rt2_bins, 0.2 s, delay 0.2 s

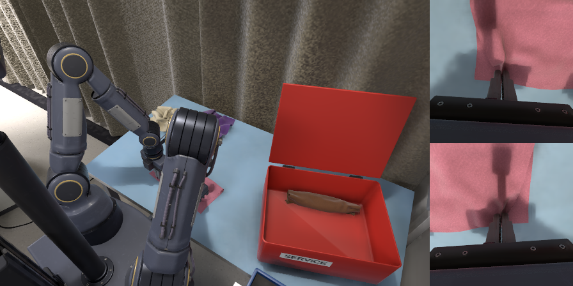R 334 -27 16, 1 0 -100, 1 -100 0, 2. L 333 155 16, 0 0 -100, 1 -100 0, 2. Base. Camera -23 -434 868, 53 45 -72, 65 -76 0

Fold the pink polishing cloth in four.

0 128 128 127 128 128 128 255 128 128 127 128 128 128 255 128 128 128
